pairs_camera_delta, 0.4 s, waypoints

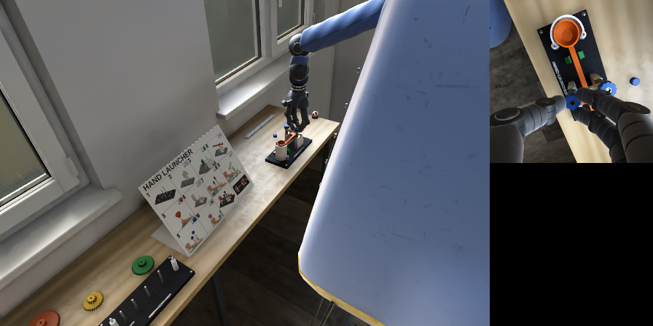R 236 -165 1479, 8 79 61, -50 -50 71, 11, tips 0 -19 176, 15 15 177, -15 14 178. Base. Camera 1701, -8 -78 -62

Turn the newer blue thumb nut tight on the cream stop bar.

position x=-1 y=+0 z=+0 rotation rx=+2.4 ry=+26.2 rz=+20.6 grip=-11 thumb thumb_x=+0 thumb_y=+8 thumb_z=-3 index index_x=+0 index_y=-4 index_z=-1 middle middle_x=+0 middle_y=-6 middle_z=-2 | base forward=+0 left=+0 turn_left=+0.0
